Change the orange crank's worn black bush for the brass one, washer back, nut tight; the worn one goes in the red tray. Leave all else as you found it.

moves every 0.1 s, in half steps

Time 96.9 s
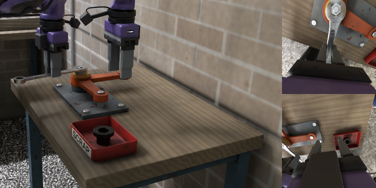C521 R491583487500600500549500413058e452520414 L442597522500600499567500426019e404547597

hold
L502498505
hold
L499498508503504499500
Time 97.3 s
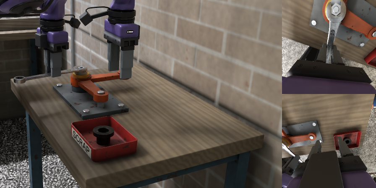C521 R491583487500600500549500413058e452520414 L442597522500600499567500426019e404547597

L485498525503532499500
L472498545503562499500e476528538
L466498562500584500500
L469498570500588500500
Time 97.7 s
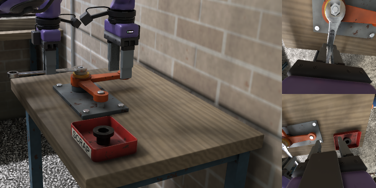C521 R491583487500600500549500413058e452520414 L437597528500600499537499407019e401551602

L480498571502584501500
L488500570503582499500e460540543
L497500571503580499500e462542536
L505500572503578499500e464540532
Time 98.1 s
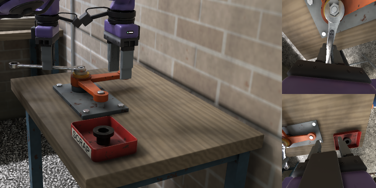C521 R491583487500600500549500413058e452521414 L435597538500600499498499400020e393558610

L513500568504574499500e471534524
L518500563504572499500
L521500560504566499500
L525500557503562499500
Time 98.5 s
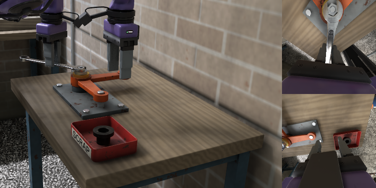C521 R491583487500600500549500413058e452520414 L436597546500600499459499409021e389563613

L529500552503556499500
L530500548505550498500
L529500544505544498500
L529500540505536498500e499516497
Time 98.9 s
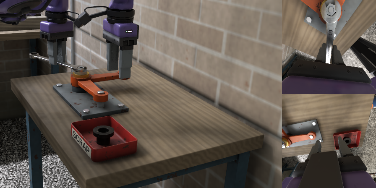C521 R491582487500600500549500413058e452520414 L439597551499600498436497423022e387567614

L525500532505526498500
hold
L519500524506510496500
hold
hold
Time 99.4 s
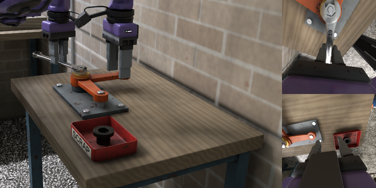C521 R490582487500600500549500413058e452520414 L440597553498600498430497428022e387568614

L507500509506488496500
L496500499506470496500
L488500498506470496500
L481500500
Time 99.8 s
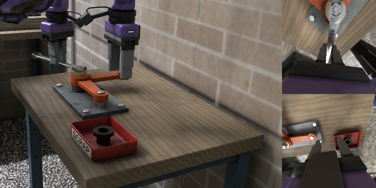C521 R492583488500600500549500413058e452520414 L439597553500600500442500419019e387566614

L475496506
L468494512500500500500
L466492514
L471490516500498500500
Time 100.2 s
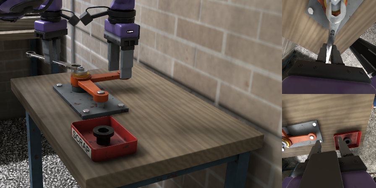C521 R491583488500600500549500413058e452520414 L433596555500600500442500419019e384565617

L496486524500480500500e483490513
L527488539500458500500e491486507
L558500558500432500500e497490503
L579516576500414500500e497494503
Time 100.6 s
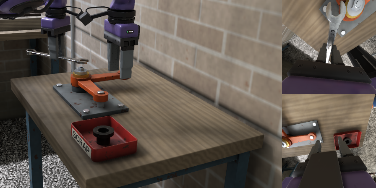C521 R491583487500600500549500413058e452521414 L438595562500600500466500406019e381562619

L590530584500404500500e500502500
L591536586500400500500e508502494
L590544584501400498500e514508490
L583552577503406499500e518516485
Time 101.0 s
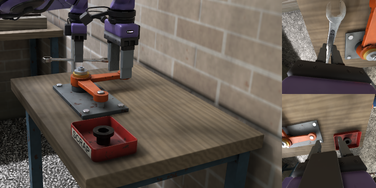C521 R491583488500600500549500413058e452520414 L452601575499600499519500402019e383563618

L559564556503428499500
L533570533501456498500
L511566512
L501550503501494498500
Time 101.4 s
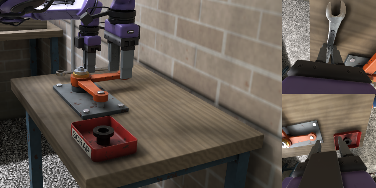C521 R491583488500600500549500413058e452520414 L460614583500600500550500414019e384567616

L499528497
hold
L501502498
hold
hold
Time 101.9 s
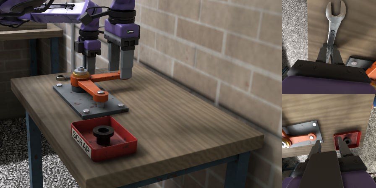C521 R491583488500600500549500413058e452520414 L460616583500600500551500414019e384569616

L500500500500500500531
hold
hold
hold
L500496500
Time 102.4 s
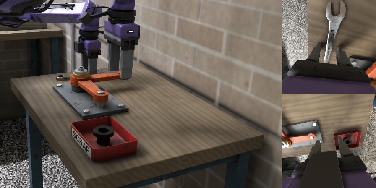C521 R491583487500600500549500413058e452520414 L460616583500600500551500414050e384569616

L500474500
L498448499e503478503
L494418498e504458506
L487400494e502450507
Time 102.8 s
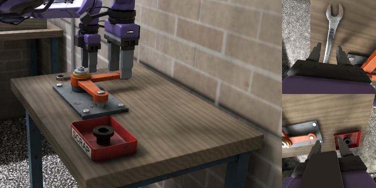C521 R491583488500600500549500413058e452520414 L460609582500600500550500414050e384566617

L476388490
L469390485
L467408486
L473430486
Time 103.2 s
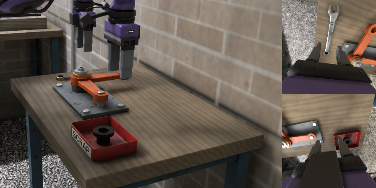C521 R491583487500600500549500413058e452520414 L455590580501600500550500414050e383554619

L484458492
hold
hold
hold
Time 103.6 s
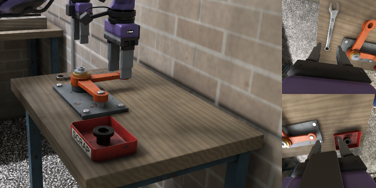C521 R491583487500600500549500413058e452520414 L453585579500600500551500414050e382550619

hold
hold
hold
hold
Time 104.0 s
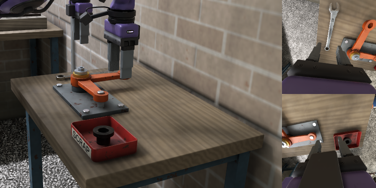C521 R491583488500600500549500413058e452520414 L453585579500600500551500414050e382550619

hold
hold
hold
hold
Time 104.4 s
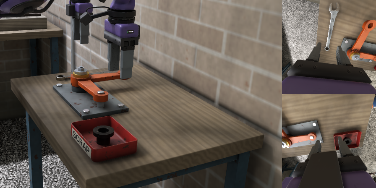C521 R491583488500600500549500413058e452520414 L453585579500600500551500414050e382550619

done
